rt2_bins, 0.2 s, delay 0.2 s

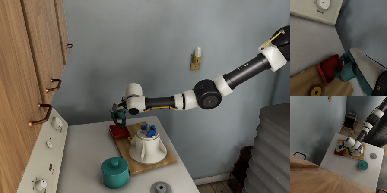R 576 -516 66, -9 -5 -99, 61 -80 -2, 16, tips 15 26 124, 15 68 125, 7 45 63, -11 43 56, -22 42 51. Base. Camera 693 428 634, -23 -88 -40, -97 26 0

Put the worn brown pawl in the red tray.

0 128 128 128 127 128 128 254 128 128 128 128 128 128 128 128 128 128 128 128 128 128 128 128 128 128
